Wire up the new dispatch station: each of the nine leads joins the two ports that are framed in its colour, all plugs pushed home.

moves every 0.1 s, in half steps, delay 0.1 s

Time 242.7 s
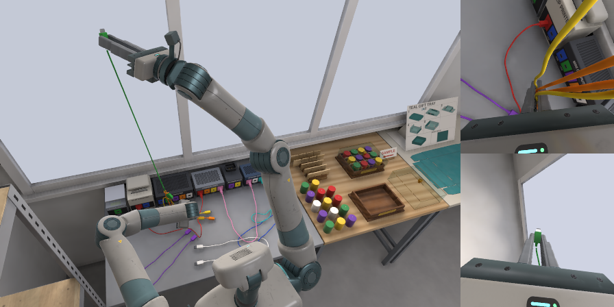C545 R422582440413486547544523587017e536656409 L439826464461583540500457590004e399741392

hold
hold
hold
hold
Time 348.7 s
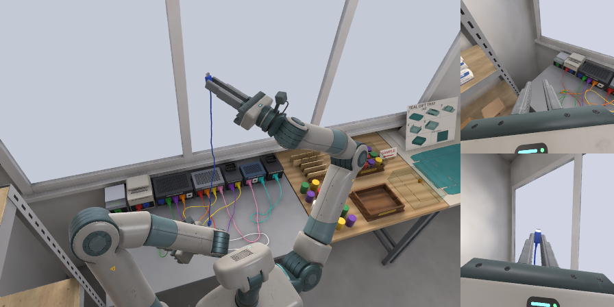C545 R489609437418476552551513585017e607673430 L446735383425557533541500591030e427652341

R460510495
R424522495500500498500
R391530496498498498500
R367538494497496495500
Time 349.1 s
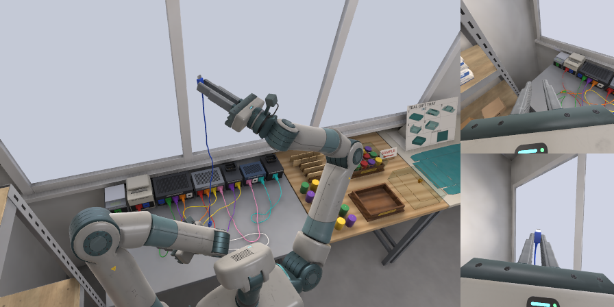C545 R480612437418477552551512585017e603672431 L446735383425557533540500591030e427652341

R359542495495494493500e398480513
R357544494493492491500e395484511
R359542495493490491500e393488509
R359544495491488490500
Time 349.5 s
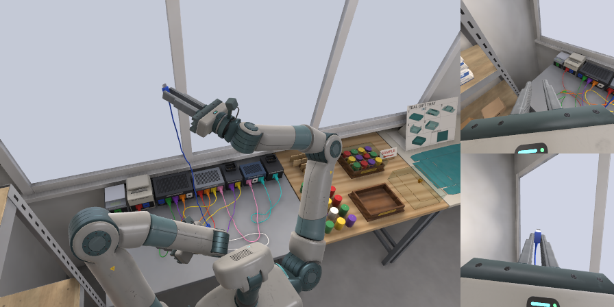C545 R455620437415483550548513587017e585668433 L445735383425558533540500591030e427652341

R359544495490486488500
R359544495488484488500
R359544495488484490500
R359546495491488492500
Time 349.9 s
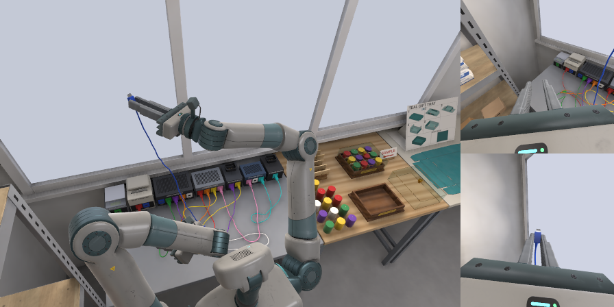C545 R428628436410493543541516590017e564667434 L445735383425557533540500591030e427652341

R361550495493490495500
R367558494492492497500
R378572492491494494500
R402596490488494490500
